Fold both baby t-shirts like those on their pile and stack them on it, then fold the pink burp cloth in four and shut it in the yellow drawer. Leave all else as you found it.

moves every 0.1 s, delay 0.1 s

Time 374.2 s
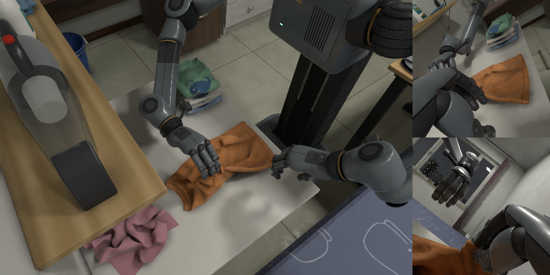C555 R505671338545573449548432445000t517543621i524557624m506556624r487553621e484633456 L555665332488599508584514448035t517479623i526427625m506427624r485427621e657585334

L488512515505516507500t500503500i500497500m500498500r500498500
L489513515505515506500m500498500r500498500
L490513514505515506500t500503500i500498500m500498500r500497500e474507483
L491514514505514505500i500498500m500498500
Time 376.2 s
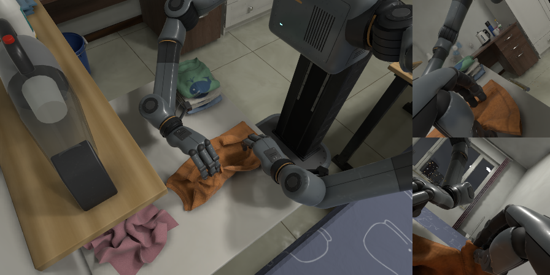C555 R505671338545573449548432445000t517543621i524557624m506556624r487553621e484633456 L541685357483591537539541417049t517486623i527420625m506420624r484420621e622595315

Lt500501500
L501502501501500500500t501500500r500502500
L500502501504500501500t500495499i500503500m500501500r501506500
L500501501506500503500t501491499i500505500m500502500
L500501500506499503500t501486498i499508499m500505499
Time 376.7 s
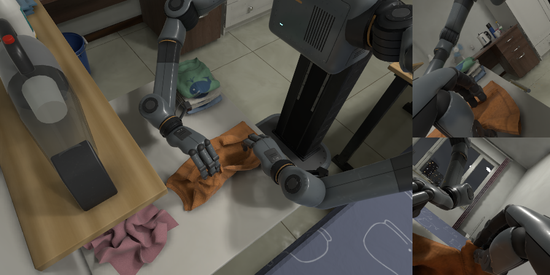C555 R505671338545573449548432445000t517543621i524557624m506556624r487553621e484633456 L541685357482591538539542418048t517485624i526421625m506420624r485422621e622596315

L500500499506499502500t500490499r500503500
L500500499504500502500t500492499i500506500m500505500r500504500
L501500500503500502500t499506501i500499501m500501501r500501500
L501500500i500498501m500502501
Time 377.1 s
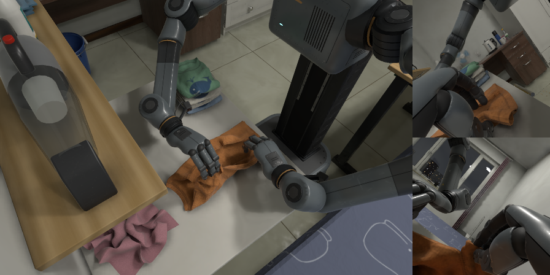C555 R505671338545573449548432445000t517543621i524557624m506556624r487553621e484633456 L541685357479587545537550422028t517472622i526429624m506425624r485428621e622598314

L501500498501500500500t500504501i500501500r500501500
L501500498501500500500i500502500m500500499r500505500
L501501498501500501500t500493499i500504499m500501499
L501501498t500497500i500503500m500505500
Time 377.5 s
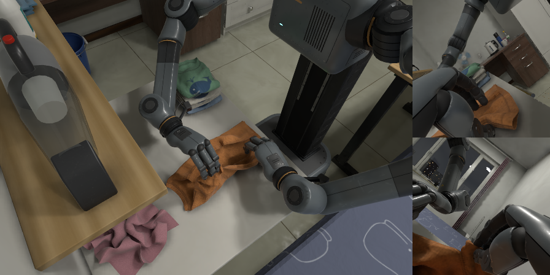C555 R505671338545573449548432445000t517543621i524557624m506556624r487553621e484633456 L541686356478585547537552423032t517477623i526430625m506427624r485431621e622599314

L501500499t500497501i500504500m500503501r500503500
L501499499t500498501m500504501
L502499499t500497500i500504500m500505500r500504500
L502500498t500496500i500504500m500505500
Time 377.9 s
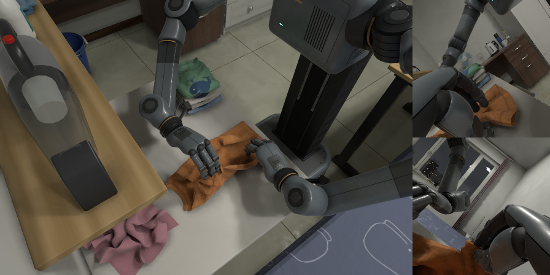C555 R505671338545573449548432445000t517543621i524557624m506556624r487553621e484633456 L542686356477585548536553423023t517472624i525434624m506431625r486434621e622599314

L501500498t500495500i500504500m500505500r500505500
L501499498i500504500m500505500
L501499498i500501500m500501500r500505500
Lt501492498i500505499m500503499r500504500
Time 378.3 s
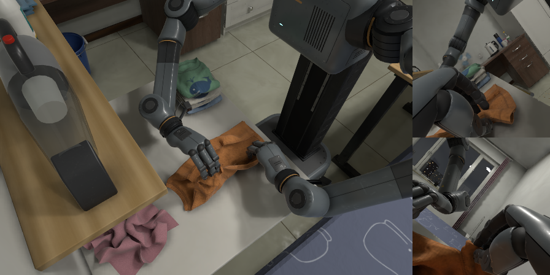C555 R505671338545573449548432445000t517543621i524557624m506556624r487553621e484633456 L542685355477585548536553423012t517467624i525439625m506438625r486440621e622599314

L501500498t500496500i500504500m500505500r500505500
L501500498t500497500i500504500r501506500
L501500498t499498500i500503500m500505500r501506500
L501500499t499496500i500504500m500505500r501506499
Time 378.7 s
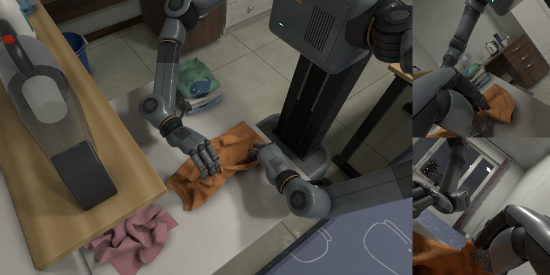C555 R505671338545573449548432445000t517543621i524557624m506556624r487553621e484633456 L543685354477585548536553423004t517463623i524443624m506442625r487446621e623599314

Li500504500m500505500r500505499
Lt500496500i500505500m500505500
L500500500t501494500i499506500m500506500r500502500
Lt501493499i499506499m500506499
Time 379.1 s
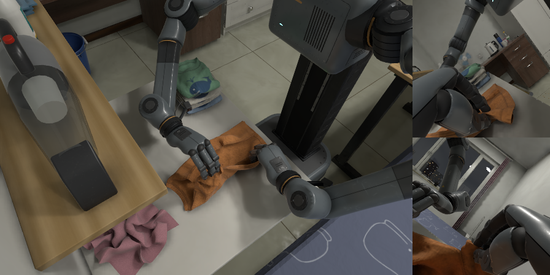C555 R505671338545573449548432445000t517543621i524557624m506556624r487553621e484633456 L543685354477585548536553423000t516462624i524446625m506447626r487452621e623599314

Lt501492498m500504498
Lt502483495i499510497m500507497
Lt503477492i499514495m500508496
Lt503476491m500509496
L500499500i499515494
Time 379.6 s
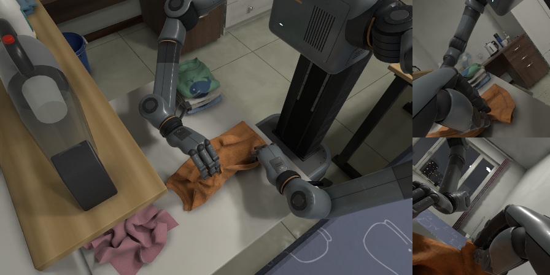C555 R505671338545573449548432445000t517543621i524557624m506556624r487553621e484633456 L543685354477585548536553423000t516462625i524448626m506449626r487453621e623599315

L500497501498500499500t503475491
L500495501496500498500
L500494501495500498500
L500494502495499498500
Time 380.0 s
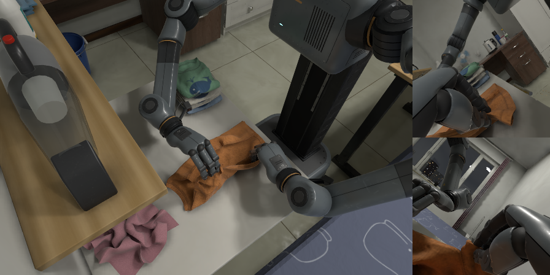C555 R505671338545573449548432445000t517543621i524557624m506556624r487553621e484633456 L543684354478587545537550422000t517462625i524447626m506449626r487453621e624597315

L501494502495499497500
L500494502494499497500
L500494501494499497500
R500500500 L500494501493499496500
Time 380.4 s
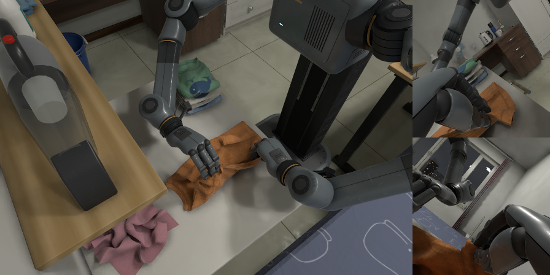C555 R505671338545573449548432445000t517543621i524557624m506556624r487553621e484633456 L543682354481591536541541418000t517462625i524447626m506449626r487453621e626594316

L501495502493499496500
L500495502492498496500
R500500500 L500495502492498496500
L500496502491498495500
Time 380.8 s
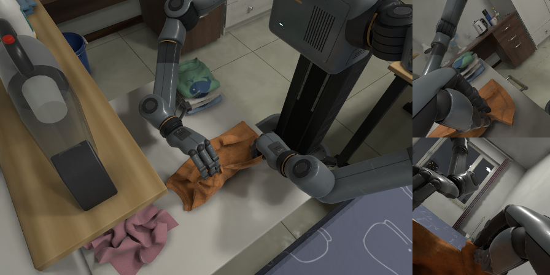C555 R505671337545573449548432445000t517543621i524557624m506556624r487553621e484633456 L543680355486596525545529416000t517462625i524447626m506449626r487453621e628590317

L500497503490498494500
L499497503490498494500
L499498504489497493500
R500501501 L499498504488496492500e493493500
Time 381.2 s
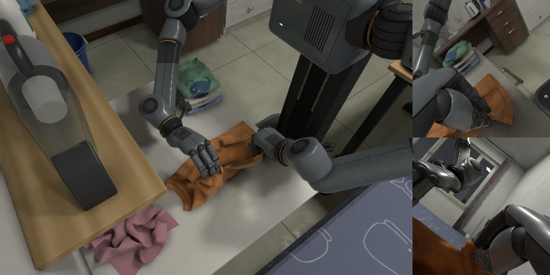C555 R505671337545573449548432445000t517543621i524557624m506556624r487553621e484633456 L543679355493599513549515414000t516462625i524447626m506449626r487453621e627586317

L499498504487496492500e489493500
R499501501499500499500 L499499505486495491500e486491499
L497499505485494490500e479488499
R499501501 L497499505486494489500e473488500
